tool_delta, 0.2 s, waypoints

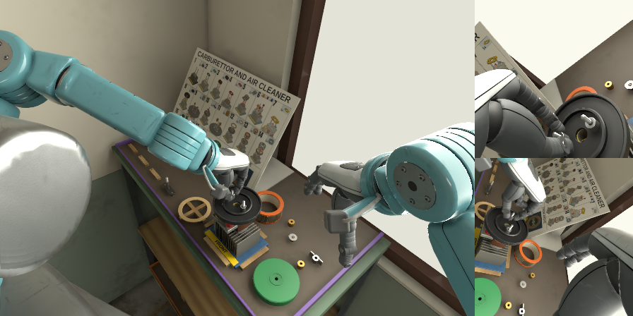R 147 355 283, 0 100 0, -16 0 99, 96, tips 15 -18 120, 21 111 121, 4 111 123. L 7 462 437, 4 100 4, -65 5 -76, 0, tips 15 -35 125, 16 -58 125, 7 -44 66. Base. Camera 620, 2 64 77, 100 -4 0

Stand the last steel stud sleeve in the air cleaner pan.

R500500500t500500500m500500500 L500500502500500500499t500495499i500504499m500500500 B500500500
